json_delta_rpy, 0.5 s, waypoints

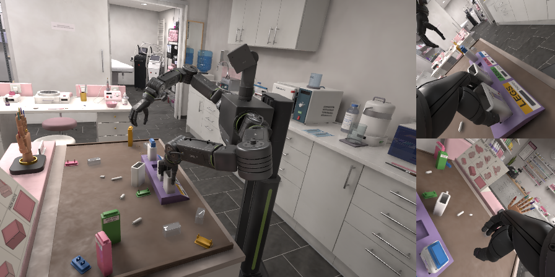R 523 -120 1067, 0 0 -100, 82 57 0, 36, tips 12 15 105, 18 63 106, 4 63 106, -11 64 103, -23 65 92. L 384 185 939, 1 1 -100, -25 97 1, 57, tips 13 -8 105, 18 -78 106, 3 -77 105, -10 -76 102, -22 -75 92. Base. Camera 444 1053 1452, -21 -91 -35, -98 18 10

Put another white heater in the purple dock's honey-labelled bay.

{"right": {"position": {"x": 0.0, "y": -0.2, "z": 0.0}, "grip": 0.45, "thumb": {"thumb_x": 0.2, "thumb_y": -0.1, "thumb_z": 0.0}, "index": {"index_x": 0.0, "index_y": 0.4, "index_z": 0.0}, "middle": {"middle_x": 0.0, "middle_y": 0.1, "middle_z": 0.0}, "ring": {"ring_x": 0.0, "ring_y": 0.1, "ring_z": 0.0}, "little": {"little_x": 0.0, "little_y": 0.2, "little_z": 0.0}}, "left": {"position": {"x": 0.1, "y": 0.0, "z": -2.0}, "grip": 0.74, "thumb": {"thumb_x": 0.1, "thumb_y": 1.7, "thumb_z": 0.0}, "index": {"index_x": -0.5, "index_y": -2.1, "index_z": 0.4}, "middle": {"middle_x": -0.1, "middle_y": -1.6, "middle_z": 0.0}, "ring": {"ring_x": -0.4, "ring_y": -1.4, "ring_z": 0.0}, "little": {"little_x": -0.3, "little_y": -1.1, "little_z": -0.7}}, "base": {"forward": 0.0, "left": -0.2, "turn_left": 0.0}}
